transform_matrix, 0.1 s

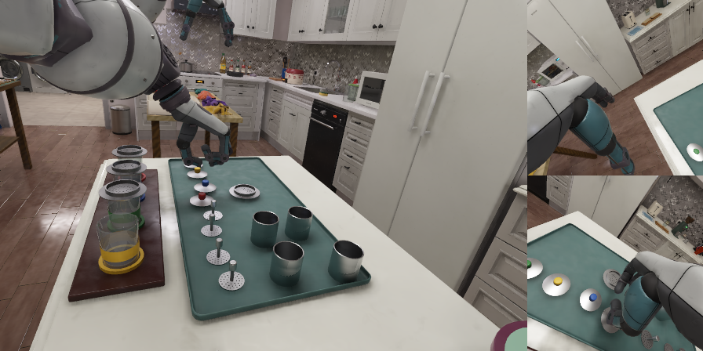R 749 -158 85, -1 0 -100, 100 -4 -1, 4, tips 25 40 133, 27 76 135, 8 54 93. L 818 189 383, 0 0 -100, -100 0 0, 119, tips 22 14 152, 30 -130 154, 6 -130 154. Camera 607 -798 353, 39 83 -39, 92 -38 11
right matrix: 0.038 0.999 -0.009 0.749 0.999 -0.038 -0.001 -0.158 -0.001 -0.009 -1.000 0.085; gripper: 0.004; thumb: 0.025 0.040 0.133; index: 0.027 0.076 0.135; middle: 0.008 0.054 0.093
left matrix: -0.001 -1.000 0.000 0.818 -1.000 0.001 0.002 0.189 -0.002 0.000 -1.000 0.383; gripper: 0.119; thumb: 0.022 0.014 0.152; index: 0.030 -0.130 0.154; middle: 0.006 -0.130 0.154

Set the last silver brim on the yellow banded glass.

right matrix: 0.039 0.999 0.003 0.805 0.999 -0.039 0.001 -0.161 0.001 0.003 -1.000 0.070; middle: 0.008 0.054 0.092
left matrix: -0.001 -1.000 0.001 0.819 -1.000 0.001 0.001 0.189 -0.001 -0.001 -1.000 0.384
